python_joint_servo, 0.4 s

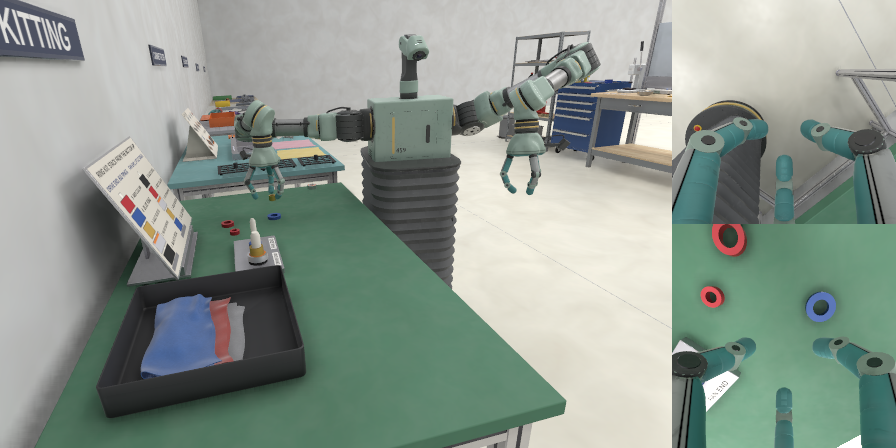R joints 93 103 -77 125 -128 129 44, 253 -503 111, 1 0 -100, -38 92 -1, 64, tips 0 -40 147, 34 20 147, -35 20 147. L joints 131 42 -127 117 -98 79 42, 468 220 140, 17 0 -99, 99 0 17, 38, tips 0 27 146, 23 -13 146, -23 -13 146. Torso joints 313. Base. Camera 1505 -348 481, -93 4 -37, 6 100 -5
right.servo_j([1.616, 1.790, -1.343, 2.176, -2.236, 2.249, 0.773])
right.gripper.move(0.064)
right.move_thumb(0.000, -0.040, 0.147)
right.move_index(0.034, 0.020, 0.147)
right.move_middle(-0.035, 0.020, 0.147)
left.servo_j([2.283, 0.727, -2.223, 2.037, -1.710, 1.377, 0.735])
left.gripper.move(0.038)
left.move_thumb(0.000, 0.027, 0.146)
left.move_index(0.023, -0.013, 0.146)
left.move_middle(-0.023, -0.013, 0.146)
torso.move(0.313)
base.move(0.000, 0.000, 0.000)

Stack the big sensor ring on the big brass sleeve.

right.servo_j([1.649, 1.933, -1.420, 2.290, -2.212, 2.182, 0.775])
left.servo_j([2.282, 0.727, -2.219, 2.034, -1.710, 1.382, 0.731])
left.gripper.move(0.037)
left.move_thumb(0.000, 0.028, 0.146)
left.move_middle(-0.024, -0.013, 0.146)
torso.move(0.311)
